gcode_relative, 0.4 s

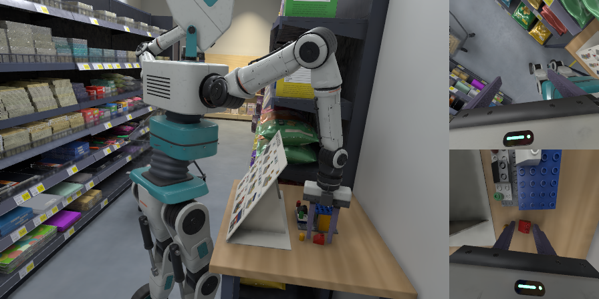R 178 -556 20, 0 0 -100, 53 -85 -1, 50. L 270 279 410, 0 0 -100, 0 -100 0, 128. Base. Camera -581 -958 520, 63 72 -29, 76 -65 5

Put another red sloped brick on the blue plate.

T1 G91 G1 X-0.5 Y0.0 Z-2.4 A0.2 B0.1 C0.0 S9.5
